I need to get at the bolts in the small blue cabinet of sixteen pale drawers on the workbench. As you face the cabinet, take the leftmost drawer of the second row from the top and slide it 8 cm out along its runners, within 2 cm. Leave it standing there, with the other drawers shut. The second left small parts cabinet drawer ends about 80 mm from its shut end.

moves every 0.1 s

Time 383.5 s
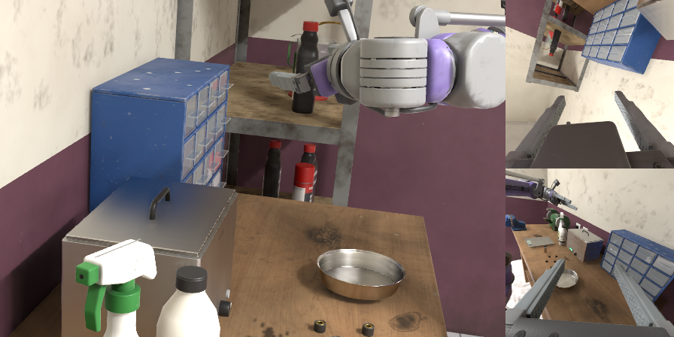C517 R597539605425521437434490575080e677525546 L519533501470514594415542467080e628525492

L500500500500500500490
L499502503498502503500
L498506508494505507500
L497511515489509512500
L496516520484512516500
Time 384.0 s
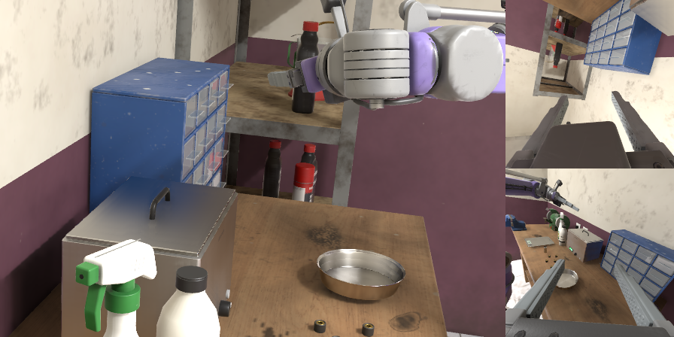C517 R597539605425521437434490575080e677525546 L518537505477522595408527471070e627524490

L495520525480515520500
L495523528478517523500
L495523529477519525500
L495523529477519526500
L494523529477518526500
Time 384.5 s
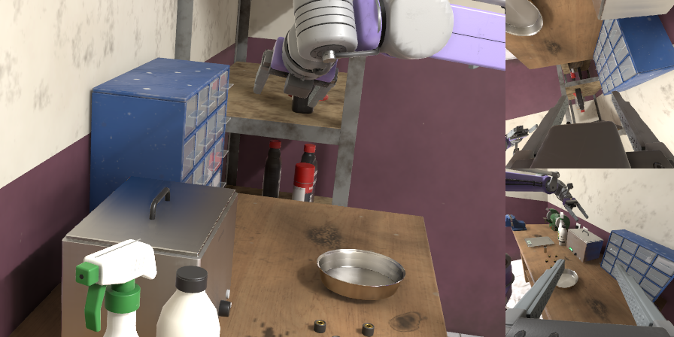C517 R597539605425521437434490575080e677525546 L514549520491554584402479502070e623523485

L494523528476518525500
L494522528476519525500
L493522527477519525500
L492521527477518525500
L491521527477518526500
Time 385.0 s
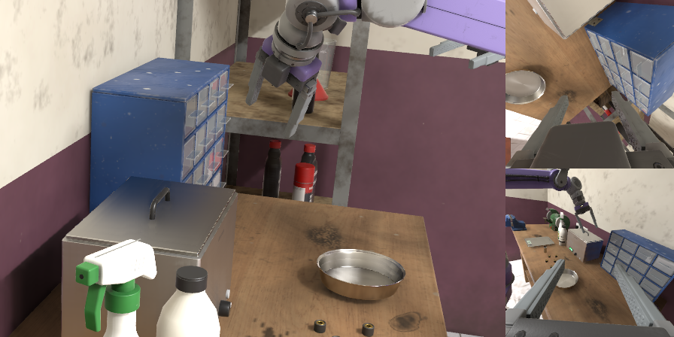C517 R597539605425521437434490575080e677525546 L510561535484581556428452549070e621522480

L490520527477518526500
L489520527477518525500
L487520526477518525500
L486519526477519525500
L485519526476519525500
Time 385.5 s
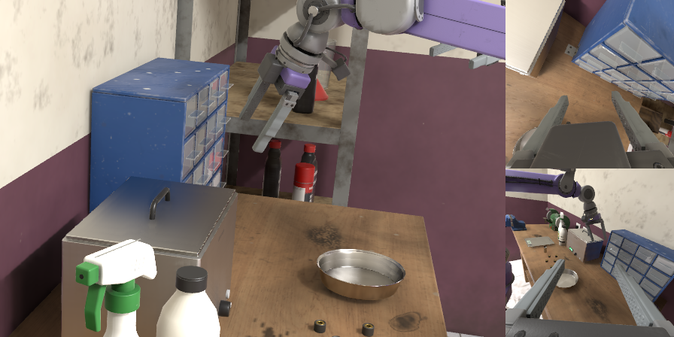C517 R597539605425521437434490575080e677525546 L503571549460587528474460588070e617522478

L483519525476518526500
L481517522478517525500
L479515518480516522500
L480512513483514518500
L483510508487510514500
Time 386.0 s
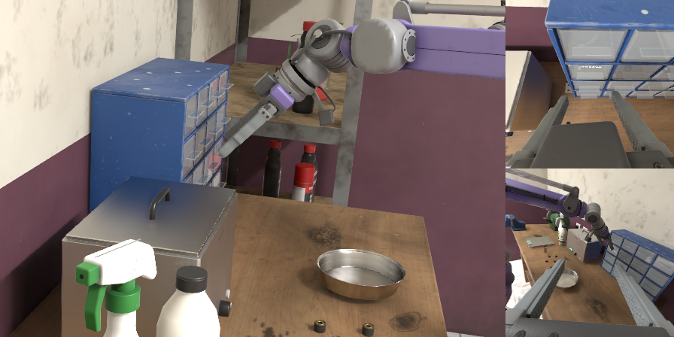C517 R597539605425521437434490575080e677525546 L492579559434574512511494599070e610522481

L489506503492506509500
L495502501496503504500
hold
hold
L499501500
L492505501
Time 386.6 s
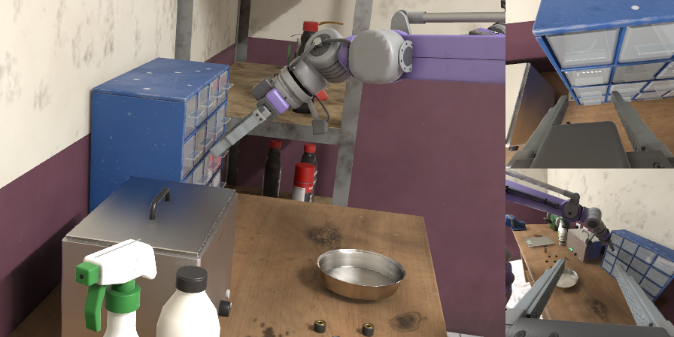C517 R597539605425521437434490575080e677525546 L490580560430571511515500599070e609522482

L485510503
L481512504
L482511504
L486508503
L490505502
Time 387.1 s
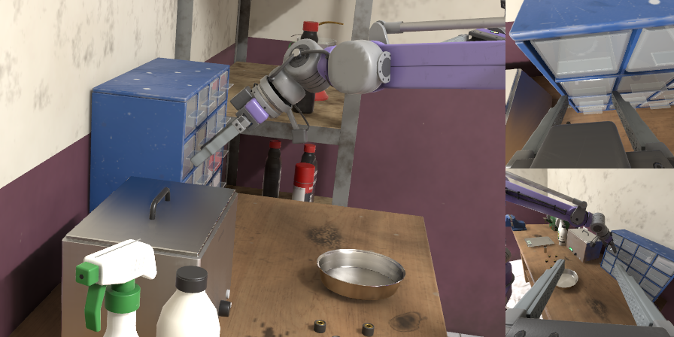C517 R597539605425521437434490575080e677525546 L482586561430571511515500599070e603524487

hold
L499501500
L500500500500500500460
L500500500500500500460
L500500500500500500460
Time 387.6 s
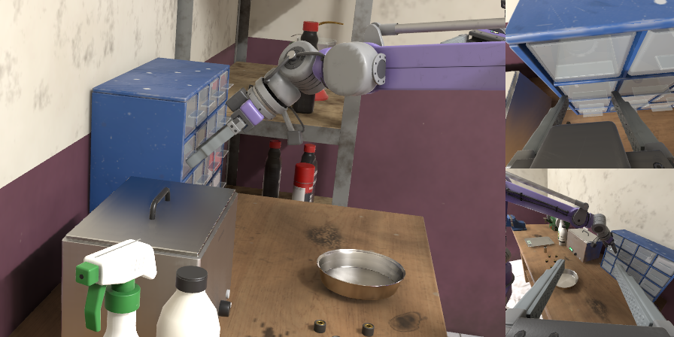C517 R597539605425521437434490575080e677525546 L481586561430571511515500599062e602524488

L500500500500500500460
L500500500500500500490
L500500500500500500490
L501500500500500500490
L504500499
L509500498
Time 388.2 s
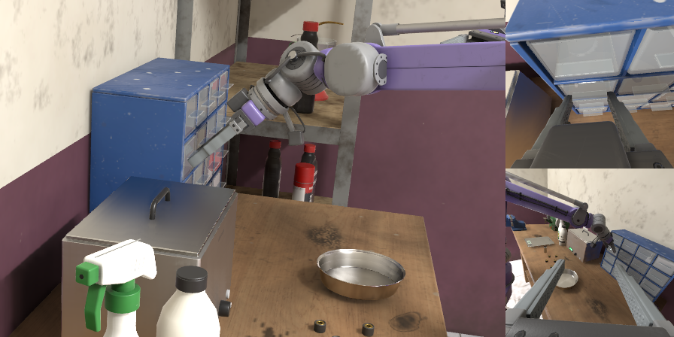C517 R597539605425521437434490575080e677525546 L481586561430571511515500599056e603524488

L516500497
L522500496
L526500495
L527500495
L525500495
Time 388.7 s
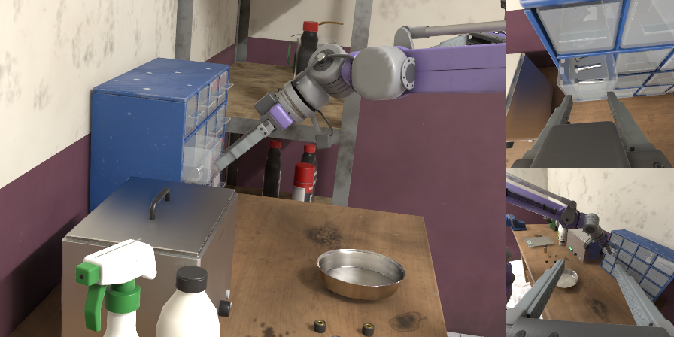C517 R597539605425521437434490575080e677525546 L494586559430571511515500599056e610522482

L522500496
L517500497
L512500498
hold
hold
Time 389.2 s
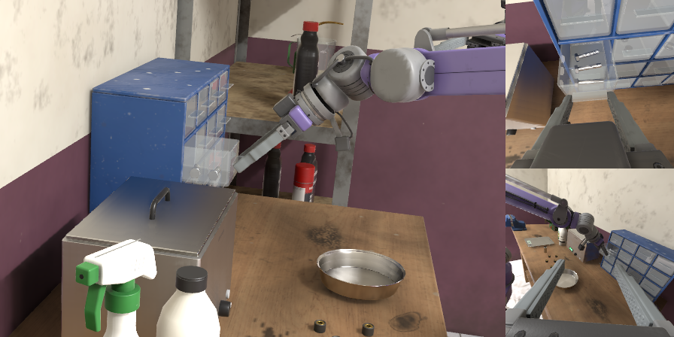C517 R597539605425521437434490575080e677525546 L500586558430571511515500599056e614522477

hold
L500500500500500500525
hold
hold
hold
hold
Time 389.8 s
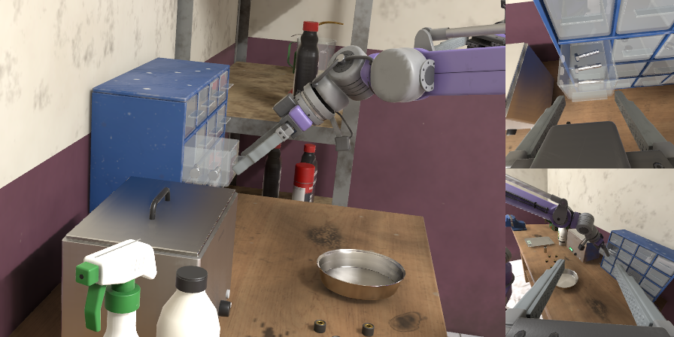C517 R597539605425521437434490575080e677525546 L500586558430571511515500599080e614522477

hold
L506497499
L516492497
L527485495
L535480494
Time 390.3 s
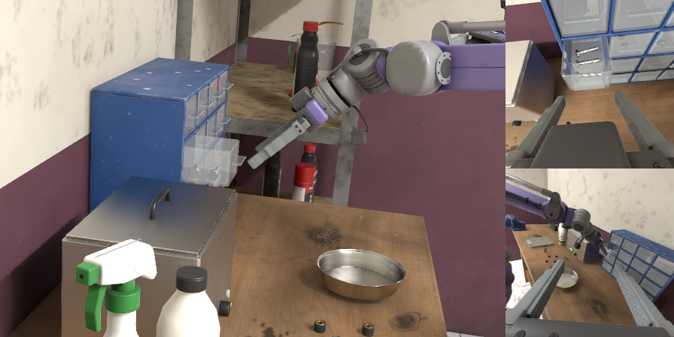C517 R597539605425521437434490575080e677525546 L508582557430571511515500599080e617522473

L535478493
L530479494
L520485496
hold
L501499500
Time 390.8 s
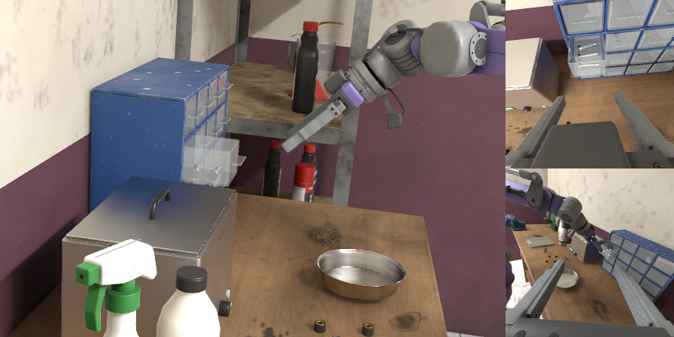C517 R597539605425521437434490575080e677525546 L520574555430571511515500599080e622522463

hold
hold
hold
hold
hold
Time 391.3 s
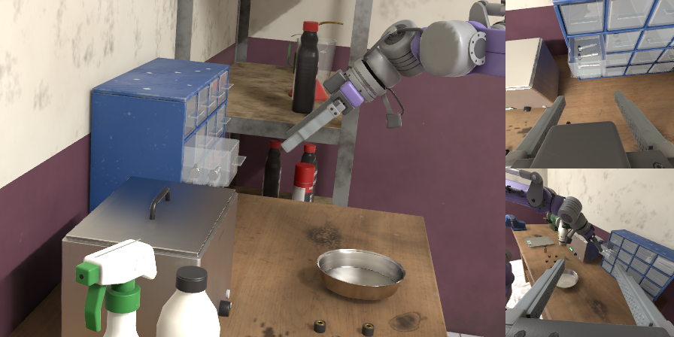C517 R597539605425521437434490575080e677525546 L520574555430571511515500599080e622522463

hold
hold
